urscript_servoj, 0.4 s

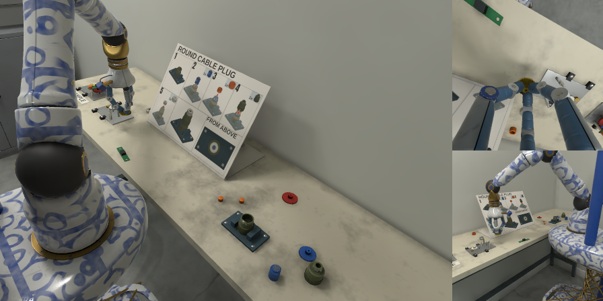R joints -59 36 -14 92 9 54 -42, 387 381 77, 0 -1 -100, 10 100 -1, 8, tips 0 -15 146, 8 5 146, -9 5 146. Torso joints 481. Base. Camera -25 -487 612, 59 54 -60, 72 -69 9
servoj([-1.0336, 0.6313, -0.2366, 1.5993, 0.1635, 0.9429, -0.7309])
rq_move(241)
set_thumb([0.000, -0.015, 0.146])
set_index([0.008, 0.005, 0.146])
set_middle([-0.009, 0.005, 0.146])
set_torso([0.481])
set_base([0.000, 0.000, 0.0000])

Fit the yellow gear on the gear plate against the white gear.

servoj([-1.1177, 0.8894, -0.2855, 1.1629, 0.2376, 1.1277, -0.3547])
rq_move(255)
set_thumb([0.000, -0.013, 0.145])
set_index([0.006, 0.003, 0.145])
set_middle([-0.007, 0.004, 0.145])
set_base([0.000, 0.000, 0.0004])
